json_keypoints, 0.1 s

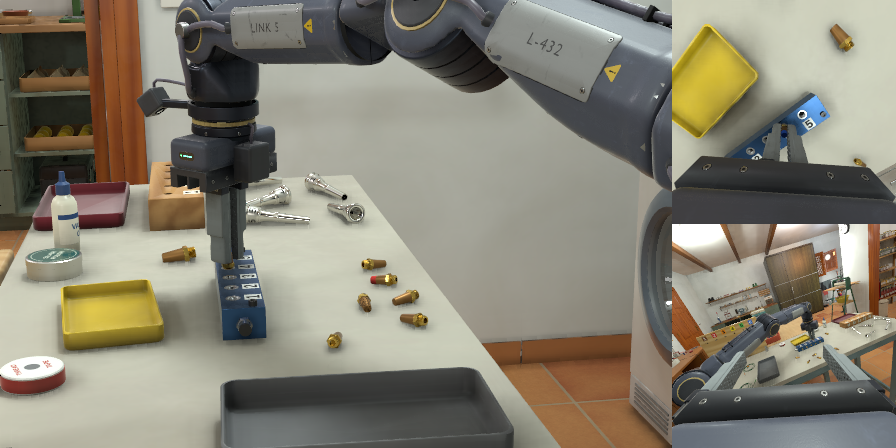R 338 -66 341, 31 95 -7, 92 -32 -22, 110. L 654 465 51, 3 1 -100, 68 -74 1, 9. Camera -445 599 353, 95 -21 -25, -22 -97 -2
{"right": {"points": [301.0, -180.1, 349.2, 278.0, -45.7, 354.9, 398.1, -86.8, 326.6]}, "left": {"points": [649.8, 464.0, 170.5, 663.7, 454.8, 50.8, 644.2, 476.0, 50.4]}}

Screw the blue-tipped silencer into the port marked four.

{"right": {"points": [301.2, -179.8, 349.1, 278.1, -45.4, 354.8, 398.2, -86.5, 326.6]}, "left": {"points": [649.7, 464.2, 169.6, 668.6, 449.6, 49.9, 638.9, 481.7, 49.3]}}
